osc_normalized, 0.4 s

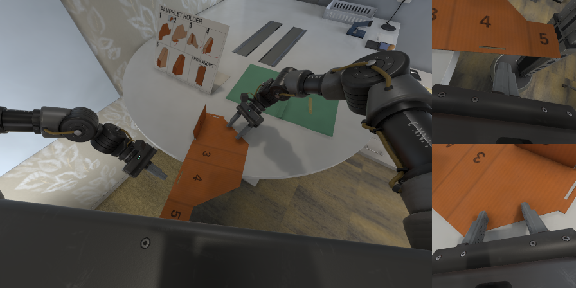R 548 -21 1067, -42 59 -69, 81 58 0, 61. L 312 220 1070, -26 -72 -65, -94 34 0, 0. Base. Head 6 57. Camera 114 10 1620, 54 6 -84, 11 -99 0

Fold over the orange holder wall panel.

[0.000, 0.000, 0.000, 0.000, 0.000, 0.000, -0.11, -0.142, -0.231, -0.236, -0.008, 0.004, -0.002, 1.00, 0.000, 0.000, 0.000, 0.000, 0.000]
